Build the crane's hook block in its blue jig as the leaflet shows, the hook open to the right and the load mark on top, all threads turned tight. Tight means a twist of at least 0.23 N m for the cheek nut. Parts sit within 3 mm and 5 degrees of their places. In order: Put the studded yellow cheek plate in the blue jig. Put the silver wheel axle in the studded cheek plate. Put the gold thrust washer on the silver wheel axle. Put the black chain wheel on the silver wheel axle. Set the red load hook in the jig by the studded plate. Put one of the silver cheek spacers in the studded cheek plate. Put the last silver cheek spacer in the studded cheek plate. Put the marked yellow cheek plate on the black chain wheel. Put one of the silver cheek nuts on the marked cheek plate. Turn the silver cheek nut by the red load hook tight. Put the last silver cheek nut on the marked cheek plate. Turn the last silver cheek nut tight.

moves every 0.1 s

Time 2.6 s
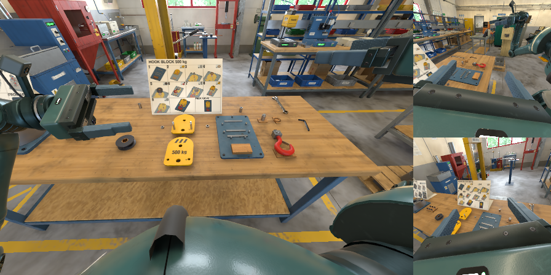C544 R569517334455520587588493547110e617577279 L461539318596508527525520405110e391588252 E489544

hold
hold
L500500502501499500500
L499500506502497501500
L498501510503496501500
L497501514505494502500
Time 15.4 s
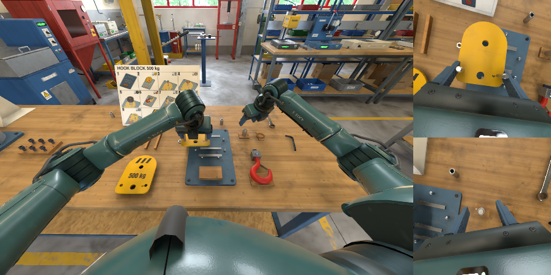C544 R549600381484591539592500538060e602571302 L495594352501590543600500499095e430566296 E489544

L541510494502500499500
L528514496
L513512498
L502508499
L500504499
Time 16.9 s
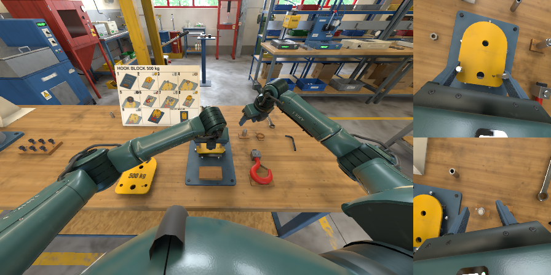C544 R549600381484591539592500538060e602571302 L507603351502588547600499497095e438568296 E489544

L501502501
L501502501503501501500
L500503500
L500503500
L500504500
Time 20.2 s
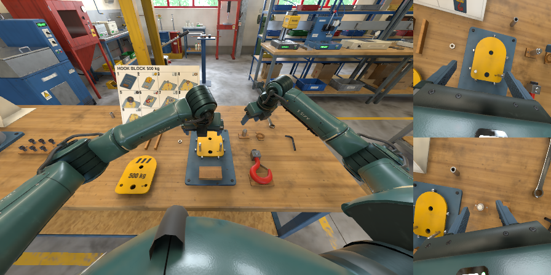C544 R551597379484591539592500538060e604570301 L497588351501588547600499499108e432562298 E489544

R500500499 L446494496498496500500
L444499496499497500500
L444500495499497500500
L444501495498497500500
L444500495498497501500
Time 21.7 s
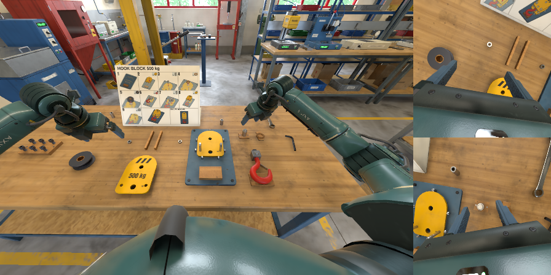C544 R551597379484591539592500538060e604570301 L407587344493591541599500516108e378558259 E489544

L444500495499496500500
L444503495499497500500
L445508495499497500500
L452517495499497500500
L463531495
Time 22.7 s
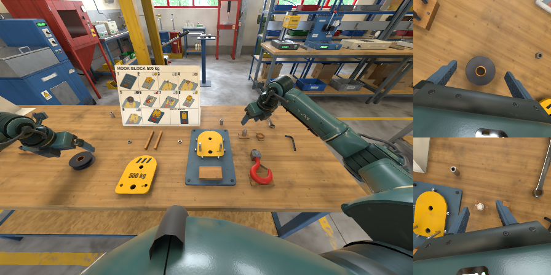C544 R551597379484591539592500538060e604570301 L375604341490592539597501523108e373558245 E489544

hold
hold
R497509500500500500480
R494518499500499500500
R493524499
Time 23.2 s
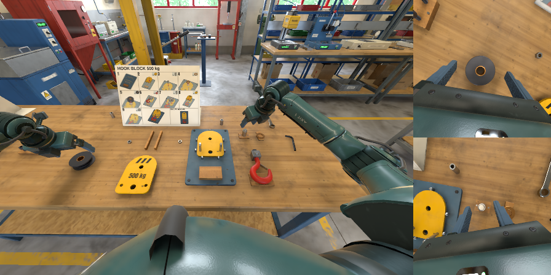C544 R549602378484591539592500539046e603571301 L375604341490592539597501523108e373558245 E489544

R495525500500499500500
R497526500
R499523500
R500519499
R500513500
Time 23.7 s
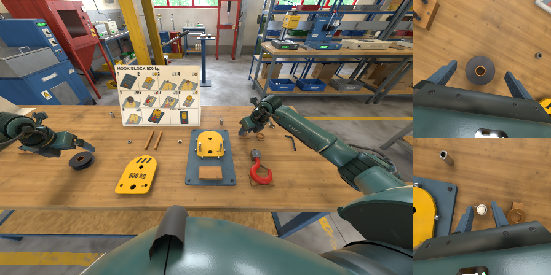C544 R548613378484591538592500539040e603575299 L375603341490592539597501523108e373558245 E489544

R500507500
hold
R500500500
R500500500500500500472
hold
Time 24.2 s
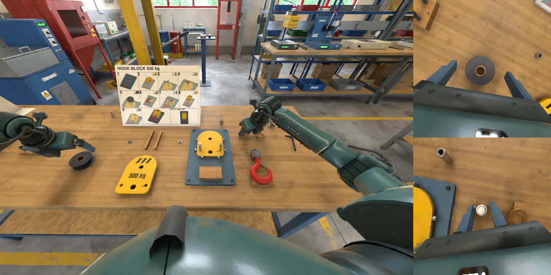C544 R548615378483591538592500539031e603576298 L375603341490592539597501523108e373558245 E489544

hold
hold
hold
hold
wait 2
R500490500
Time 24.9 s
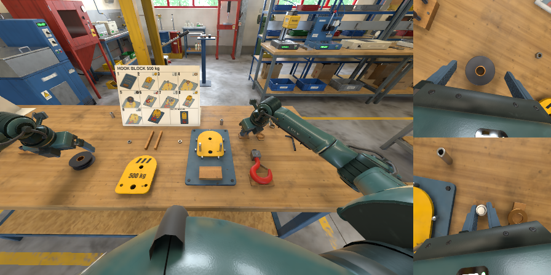C544 R548614378484591538592500539021e603576298 L375603341490592539597501523108e373558245 E489544

R499478500500499500500
R493464499500495500500
R486458496499492500500
R472461493499491499500
R459470491500492500500
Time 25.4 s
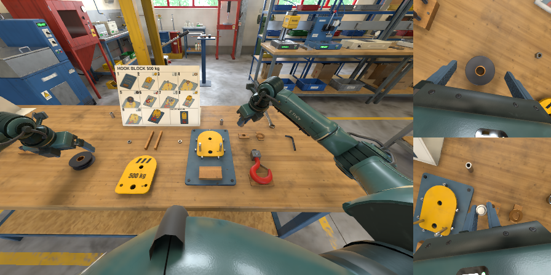C544 R539596376480591536587500550021e600570304 L375603341490592539597501523108e373558245 E489544

R451484489500493500500
R448494488500493500500
R446502488500492500500
R448508489500492500500
R456519490500492500500
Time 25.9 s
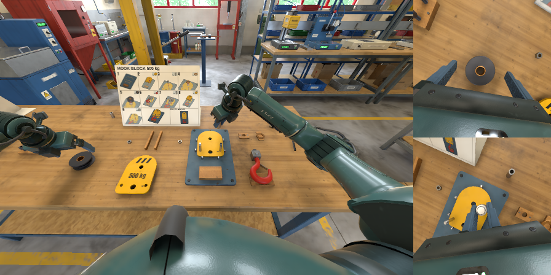C544 R512596370475591532579500561021e585572312 L375603341490592539597501523108e373558245 E489544

R466529492500492500500
R481528495500494500500 L500500500
R493519499500496501500
R499511500
R500506500 L500500500
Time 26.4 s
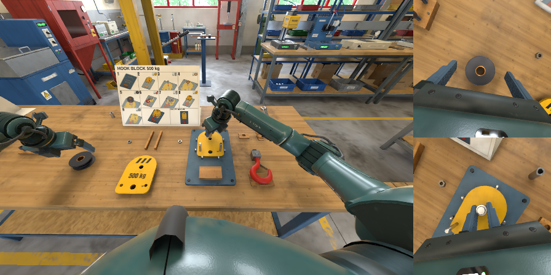C544 R505607369472591530574500567021e580576311 L375603341490592539597501523108e373558245 E489544

R500502500
R500501500
hold
hold
R500500499
hold
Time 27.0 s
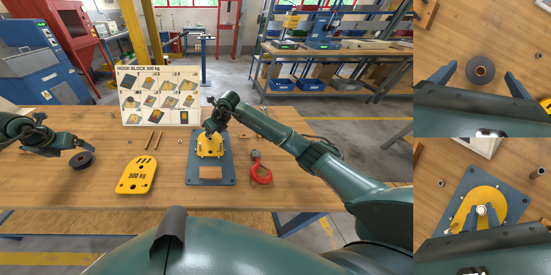C544 R505607368472591530574500567021e580577311 L375604341490592539597501523108e373558245 E489544

hold
hold
R501501500e498503499
R502503500500500499500
R502504500
R501505500
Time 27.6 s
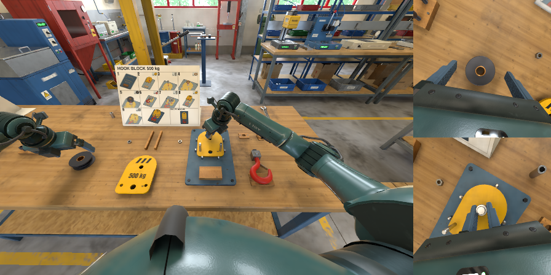C544 R505608368473592530574500567021e580578310 L375604341490592539597501523108e373558245 E489544

R500506500
R500506500
R500505500
R500505499
R500505500
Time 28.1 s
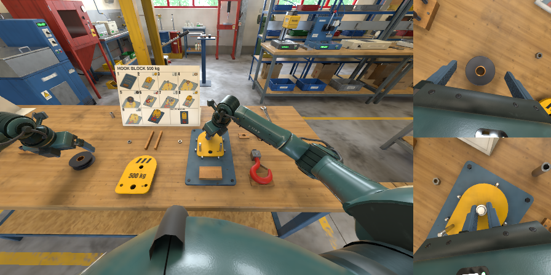C544 R505611369473591530574500567021e580579310 L375603341490592539597501523108e373558245 E489544

R500507499
hold
R500500501500500500500
R500500500
hold
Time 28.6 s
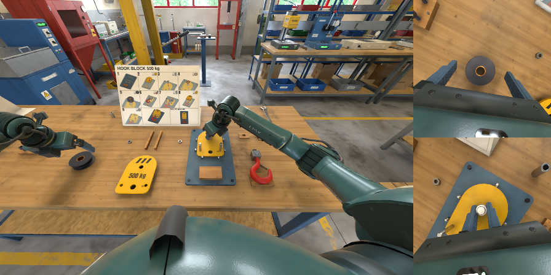C544 R505611369472591531574500567021e580579309 L375604341490592539597501523108e373558245 E489544

hold
hold
hold
R500501500499500499513
hold
hold
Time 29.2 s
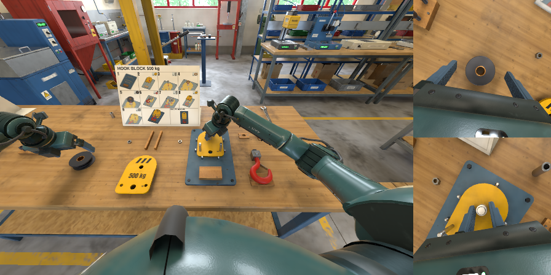C544 R505611368473592530574499567034e580579310 L375603341490592539597501523108e373558245 E489544

hold
R500499500
R500491500
R500481500
R500472500
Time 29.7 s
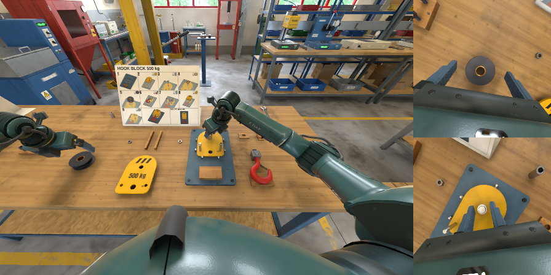C544 R505606368473592530574499567034e580577311 L375604341490592539597501523108e373558245 E489544

R502466500500502500536
R517468503500507500500
R534475506499512500500
R547485508499513500500
R552493508499512500500
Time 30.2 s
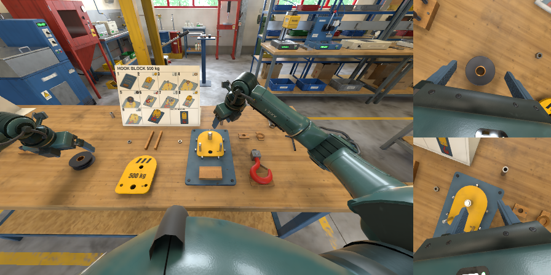C544 R521593371478592534584500554070e587571311 L375604341490592539597501523108e373558245 E489544

R554499508499511499500
R553500509499510499500
R553500509499510499500
R554500508499510499500
R554502508500511500500
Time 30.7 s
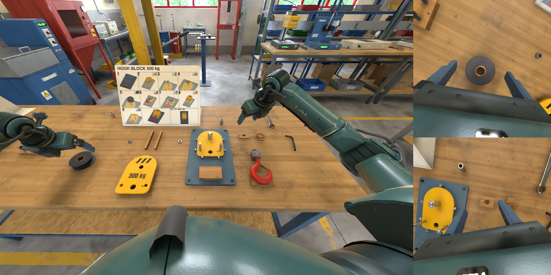C544 R549593376486592536593500537070e602568304 L375604341490592539597501523108e373558245 E489544

R553507508500511500500
R546517507499509499500
R536526505499506499500e511506486
R521526503
R509519501500501500500
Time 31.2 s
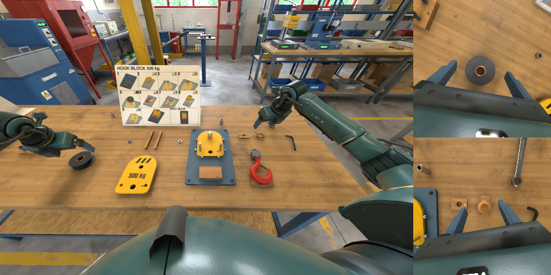C544 R568603378491593536597500526070e610568296 L375603341490592539597501523108e373558245 E489544

R502511501
R501506501
R500503500
R500502500
hold
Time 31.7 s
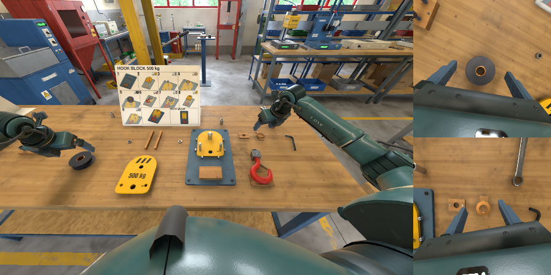C544 R568606379491593536597500525070e611569295 L375603341490592539597501523108e373558245 E489544

hold
hold
R499507499501500500488
R499515498
R500520497
R501520498
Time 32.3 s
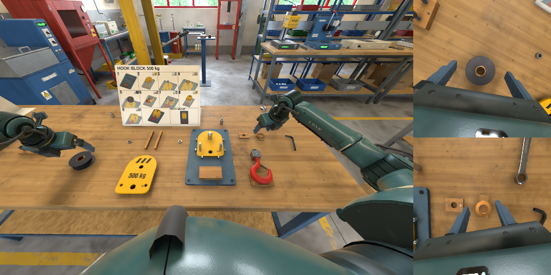C544 R568611378491592537597500526058e611571293 L375603341490592539597501523108e373558245 E489544

R500517498
R500512499
R500507500
hold
hold
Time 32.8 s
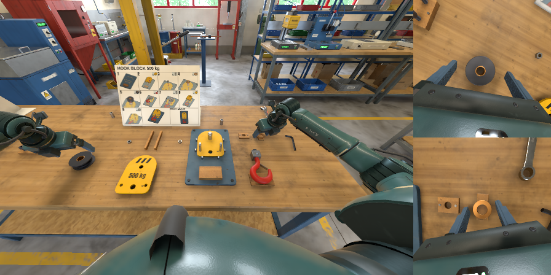C544 R568617377491592537597499525058e611573292 L375603341490592539597501523108e373558245 E489544

R500499500500500501480
hold
R500500500
hold
hold
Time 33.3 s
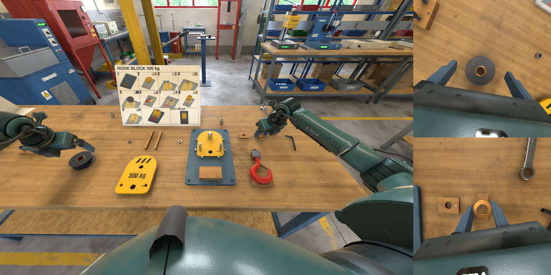C544 R568616378490592537597500525040e611573292 L375603341490592539597501523108e373558245 E489544

hold
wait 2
R499490500500499500500
R498479500500497500500
R492465499500494500500
R483459497500490500500
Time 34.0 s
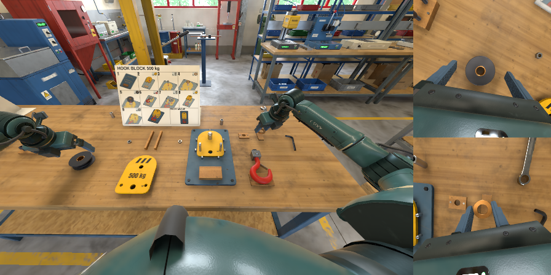C544 R566606377488592536595500532040e611570294 L375603341490592539597501523108e373558245 E489544

R468463496500489499500
R455475495500490499500
R447488494500490500500
R446496493500491500500
R445500492499492500500
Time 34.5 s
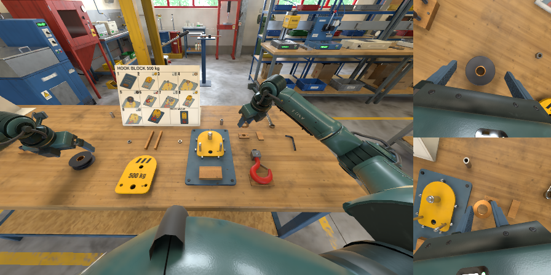C544 R541596374482593534587499549040e602570303 L375603341490592539597501523108e373558245 E489544

R444500493500492500500
R444500493500492500500
R445501492500492500500
R447503492500491501500
R452506493500490501500
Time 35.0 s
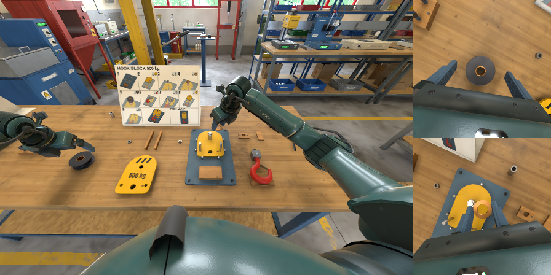C544 R512597370477593530579500562040e584572312 L375603341490592539597501523108e373558245 E489544

R468509496500492500500
R484510498500495500500
R494508499
R497505499500499500500
hold
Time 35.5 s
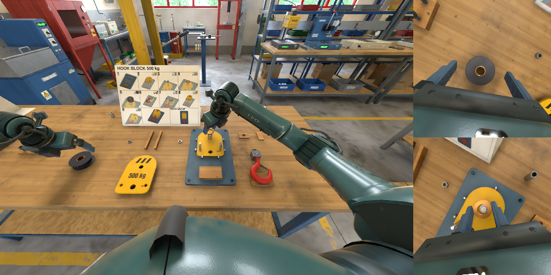C544 R504601369475593528574499567040e578573314 L375603341490592539597501523108e373558245 E489544

R499501500
R500501500
hold
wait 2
R501501500
R502503500
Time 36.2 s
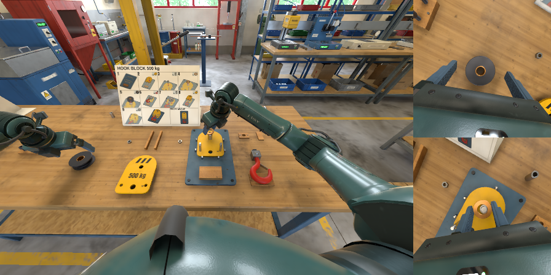C544 R505602369475593528574499567040e578573313 L375603341490592539597501523108e373558245 E489544

R502505500
R502505499
R502505499
R501506500
R500506500
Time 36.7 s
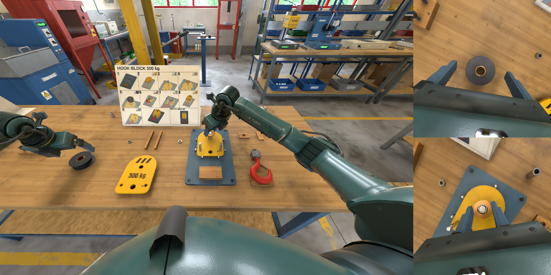C544 R505605369475593528574499567040e579575313 L375603341490592539597501523108e373558245 E489544

R499506500
R500506500
R500506500
R500506500
R500505499
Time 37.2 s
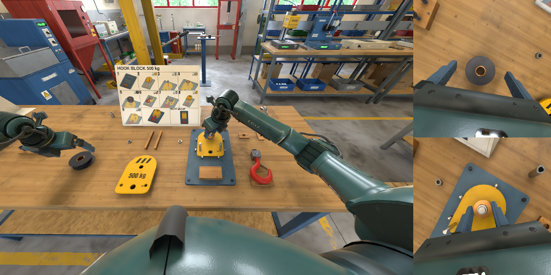C544 R505608369475593528574499567040e579576312 L375603341490592539597501523108e373558245 E489544

R500505499e499505497
R500505500
R500506500
R500506500
R500506500
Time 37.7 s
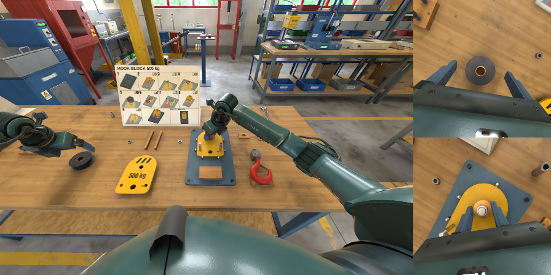C544 R505611368475593528574499567040e579578311 L375604341490592539597501523108e373558245 E489544

R500506500
R500506500
R500505500
R501507500
R500500500500500500500
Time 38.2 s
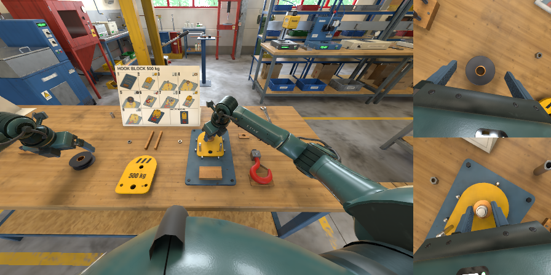C544 R505612369475592529574500567040e579579311 L375603341490591539597501523108e373558245 E489544

hold
hold
hold
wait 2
R500500500500500500514
hold
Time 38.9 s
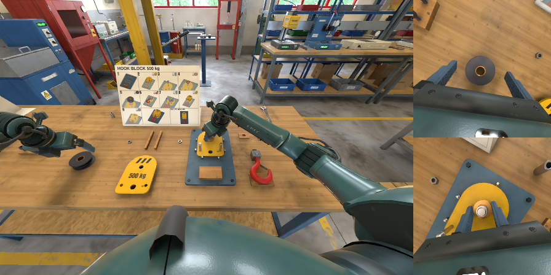C544 R505612369475592529574500567044e579578310 L375604341490592539597501523108e373558245 E489544

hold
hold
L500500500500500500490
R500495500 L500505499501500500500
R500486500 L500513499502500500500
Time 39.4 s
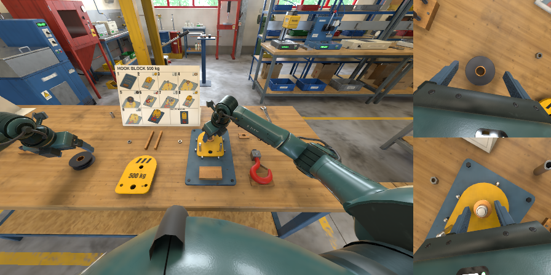C544 R505612368475593528574500567054e579578310 L375604341490591539597501523098e373559244 E489544

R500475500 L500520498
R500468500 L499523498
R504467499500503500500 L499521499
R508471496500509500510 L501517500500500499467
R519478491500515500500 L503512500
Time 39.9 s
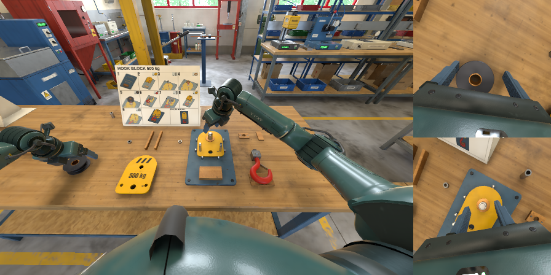C544 R507597368476592530578499563056e579572314 L374614340489591541597501523095e373561243 E489544

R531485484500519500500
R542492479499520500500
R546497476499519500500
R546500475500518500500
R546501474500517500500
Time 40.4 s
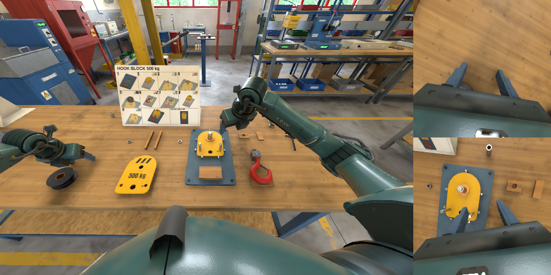C544 R528592357488592537595500532064e595573306 L375616340491591540597500523066e373562243 E489544

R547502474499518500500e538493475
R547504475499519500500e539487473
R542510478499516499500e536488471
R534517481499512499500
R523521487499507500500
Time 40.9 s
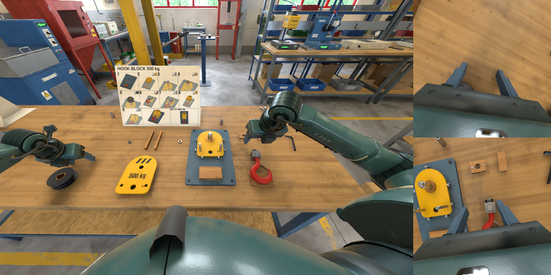C544 R550596345499592538600500503064e614568291 L375616340491591541597500523066e373562243 E489544

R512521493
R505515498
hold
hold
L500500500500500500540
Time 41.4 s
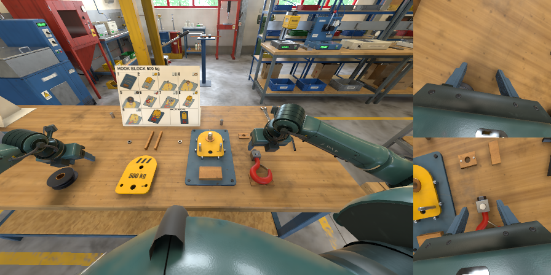C544 R554602343500593537600500501064e618568286 L375616340491591540597500523066e373562243 E489544

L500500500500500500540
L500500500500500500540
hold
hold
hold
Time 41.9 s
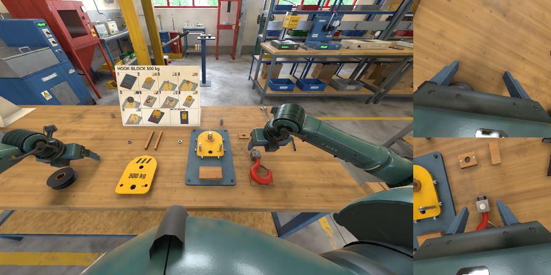C544 R554602343500593537600500501064e618568286 L375616340491591540597500523105e373562243 E489544

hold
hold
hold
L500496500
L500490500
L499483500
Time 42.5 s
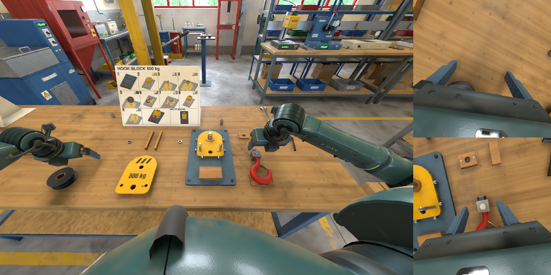C544 R554602343500593537600500501064e618568286 L375613340490591540597500523109e373561243 E489544

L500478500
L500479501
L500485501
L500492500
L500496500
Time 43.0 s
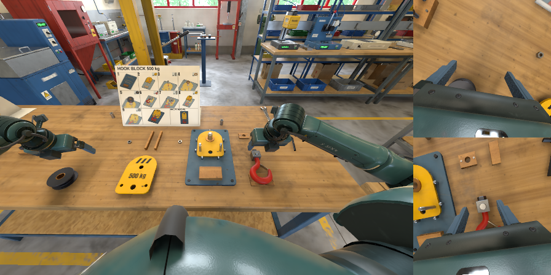C544 R554602343500593537600500501064e618568286 L375605340491591540597500523109e372559243 E489544

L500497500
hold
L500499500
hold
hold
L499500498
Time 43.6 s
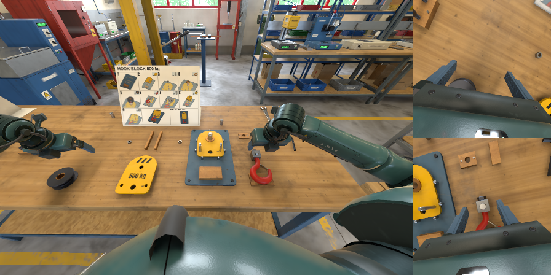C544 R554602343500593537600500501064e618568286 L375604340491591540597500523109e372559243 E489544

L497500489500499500500
L495500479500498500500
L491501467500497500500
L489501461499497500500
L491500466499498499500
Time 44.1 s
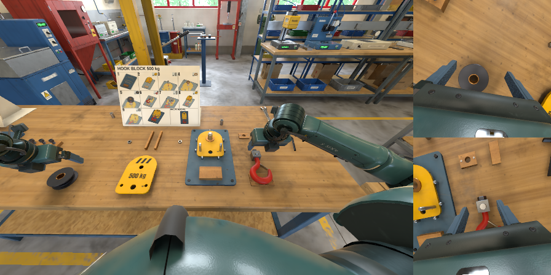C544 R554602343500593537600500501064e618568286 L371604325489591539596500527109e369553231 E489544

L495500478499499499500
L497500488
L498500493500499500500
hold
hold
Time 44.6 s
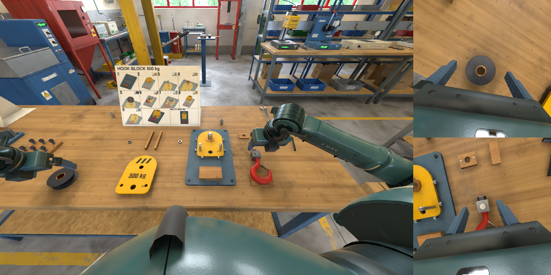C544 R554602343500593537600500501064e618568286 L369604320489591539596500528109e368548224 E489544

L500500500
L500500499
hold
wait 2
L500508500499500500489
L500516500
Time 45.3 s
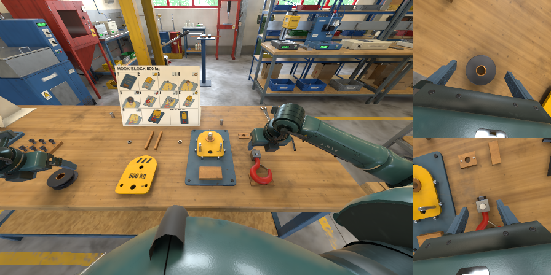C544 R554602343500593537600500501064e618568286 L369605320489592539596500528108e368549224 E489544

L500521500
L500521500
L500519499
L500514500
L500507500
